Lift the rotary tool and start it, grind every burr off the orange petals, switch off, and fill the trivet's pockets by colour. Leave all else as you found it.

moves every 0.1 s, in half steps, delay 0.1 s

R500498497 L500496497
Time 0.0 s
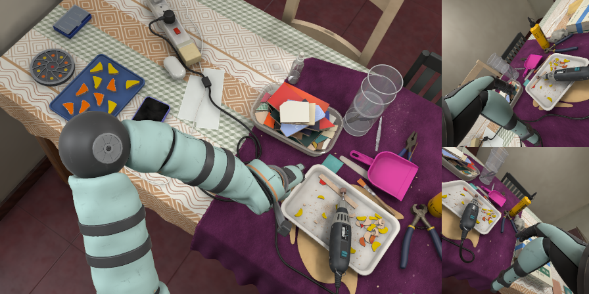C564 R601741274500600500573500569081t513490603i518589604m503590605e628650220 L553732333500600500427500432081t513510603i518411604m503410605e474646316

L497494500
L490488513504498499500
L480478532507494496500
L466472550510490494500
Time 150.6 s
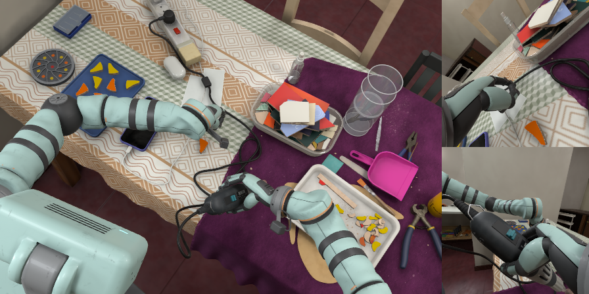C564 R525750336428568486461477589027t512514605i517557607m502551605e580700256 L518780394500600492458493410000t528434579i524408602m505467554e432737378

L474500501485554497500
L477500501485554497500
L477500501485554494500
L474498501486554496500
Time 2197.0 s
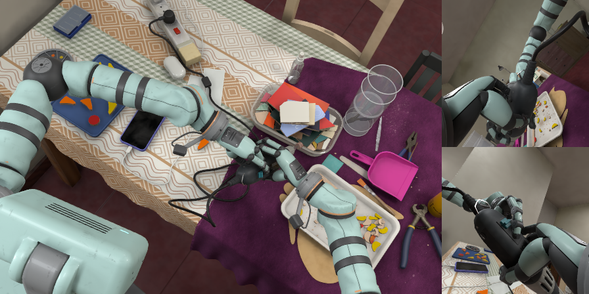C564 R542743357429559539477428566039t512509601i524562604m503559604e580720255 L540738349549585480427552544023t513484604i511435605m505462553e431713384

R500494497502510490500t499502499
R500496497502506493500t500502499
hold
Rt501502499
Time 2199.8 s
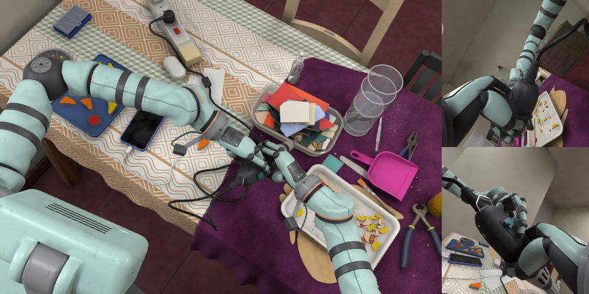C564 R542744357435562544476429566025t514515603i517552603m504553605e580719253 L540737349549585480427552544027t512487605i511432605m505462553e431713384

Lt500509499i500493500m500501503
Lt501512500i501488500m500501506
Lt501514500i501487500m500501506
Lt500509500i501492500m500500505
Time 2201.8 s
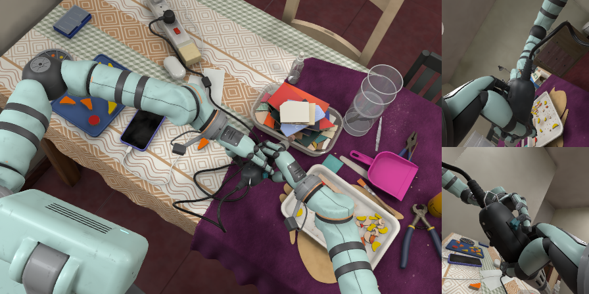C564 R542744357435562544476429566025t514515603i517551603m504553605e580719253 L539737350549585480427552544049t513502605i513419605m505463563e430712385

L477458507
L469448510
L467444510
L472452508
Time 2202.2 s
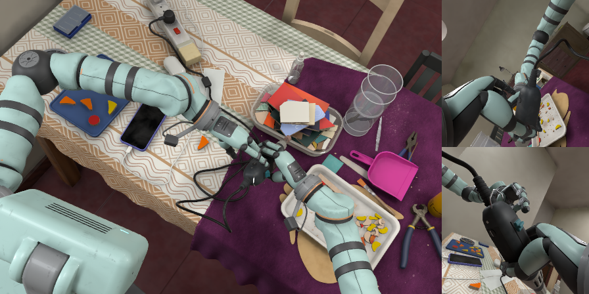C564 R542744357435562544476429566025t514515603i517551603m504553605e580719253 L535729352549585480427552544049t513502605i513419605m505463563e426708385

L480466504
R499494498 L490482501
L497492500
hold
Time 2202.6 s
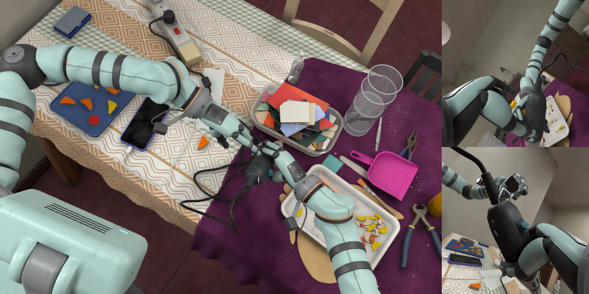C564 R542744357435562544476429566025t514515603i517551603m504554605e580719253 L531722353549585480427552545049t513502605i513419605m505463562e422705386

hold
hold
R505494493500498494500
R511494488501494489500
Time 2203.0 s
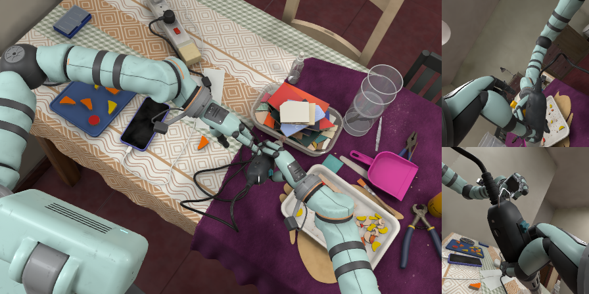C564 R542744357435563544476429566025t514515603i517551603m504554605e580719253 L531721353549585480427552544049t513502605i513419605m505463562e422705386

R521492482500490482500
R532492478501484476500
R536492475502482472500
R538492473501482470500
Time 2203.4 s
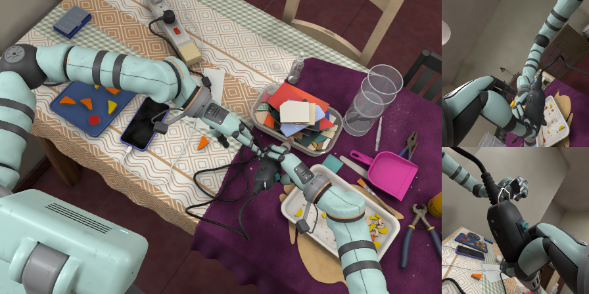C564 R547743354440570540463432563025t514515603i517551603m504554605e581714253 L531721353549585480427552544049t513502605i513419605m505463562e422705386

R538492473501480470500
R538490473503480469500
R538490473503480469500
R536490472501480470500
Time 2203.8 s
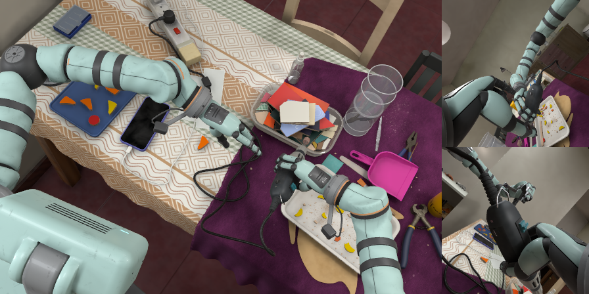C564 R558743348454582533437443553025t515515603i517551603m504554605e581706253 L531721353549585480427552544049t513502605i513419605m505463562e422705386

R535492473501482470500
R535492473503482469500
R536492472503480469500
R536492472501480470500
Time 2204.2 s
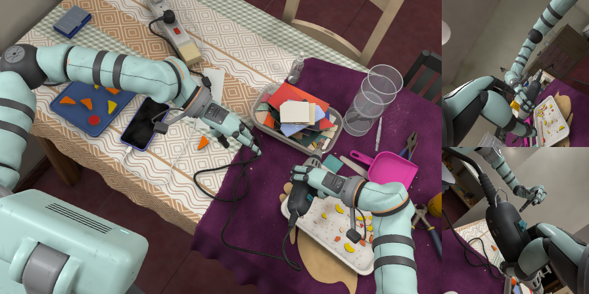C564 R567743342469591529419459542024t515515603i517551603m504554605e581701253 L531721353549585480427552544049t513502605i513419605m505463562e422705386

R535492473501480470500
R535492473503480469500
R536494472504482471500
R536498472501484473500
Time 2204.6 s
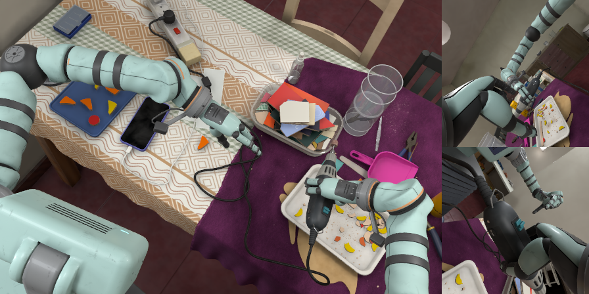C564 R575743337483595527408475530024t515516603i518551603m504554605e580697252 L531721353549585480427552544049t513502605i513419605m505463562e422705386

R536512472500488479500
R536526472501490486500
R538542473
R538550473
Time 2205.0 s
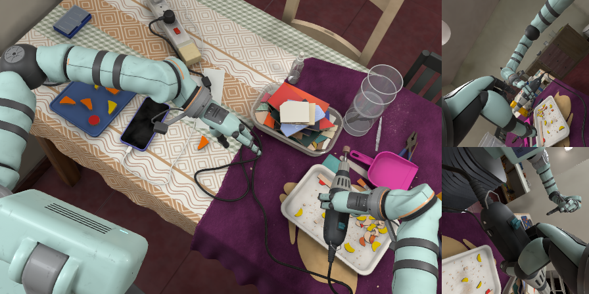C564 R584747331495596527403490520024t515516603i518552603m504554605e581697251 L531721353549585480427552544049t513502605i513419605m505463562e422705386

R535552473
R532550476
R521548482
R511544488
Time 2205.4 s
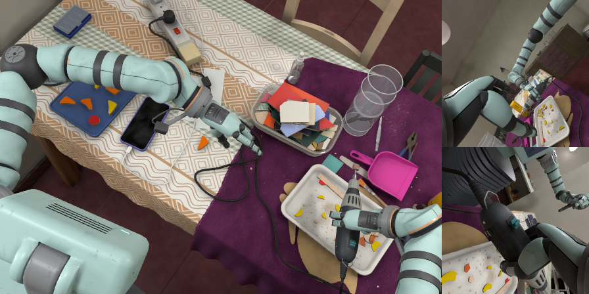C564 R592760325496596527402490520024t515516603i518552603m504554605e581703251 L531721353549585480427552544049t513502605i513419605m505463562e422705386

R502540493
R497536497
R496524498
R496512498
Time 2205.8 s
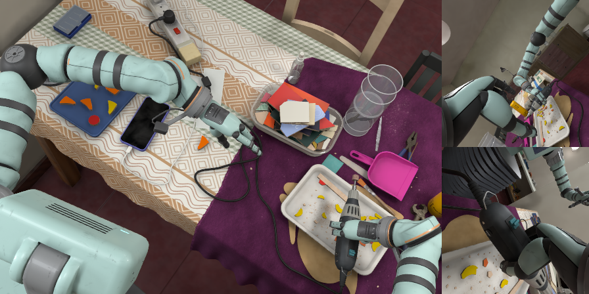C564 R594771324496596527402490520024t515516603i518552603m504554605e581709252 L531721353549585480427552544049t513502605i513419605m505463562e422705386

R496502498
hold
hold
hold
